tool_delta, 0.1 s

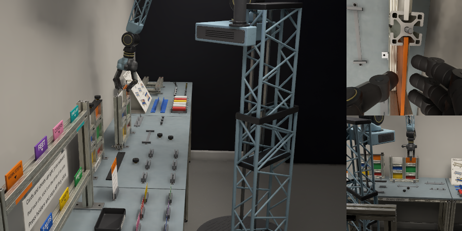R -275 553 2423, -15 99 1, -99 -15 5, 16, tips 0 -21 176, 30 19 178, 0 18 178, -30 18 178. Base. Camera 1621, 0 28 96, 100 -1 0

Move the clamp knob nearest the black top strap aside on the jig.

R500500480t500500500i500500500m500499501r500500500 B500500500
